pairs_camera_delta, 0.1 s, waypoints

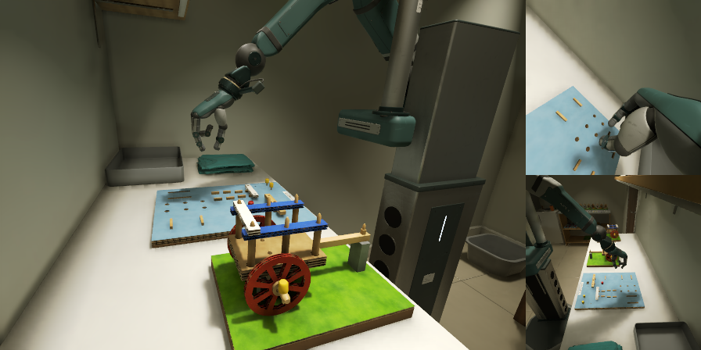R -136 -75 669, -2 94 33, -93 10 -34, 10, tips 15 29 124, 15 65 126, 6 43 74. Base. Camera 326, 5 -95 -30

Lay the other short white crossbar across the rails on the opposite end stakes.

position x=+0 y=+0 z=+0 rotation rx=+0.0 ry=-0.1 rz=+0.0 grip=+1 thumb thumb_x=+0 thumb_y=+0 thumb_z=+0 index index_x=+0 index_y=+0 index_z=+0 middle middle_x=+0 middle_y=+0 middle_z=+0 | base forward=+20 left=+0 turn_left=+0.2
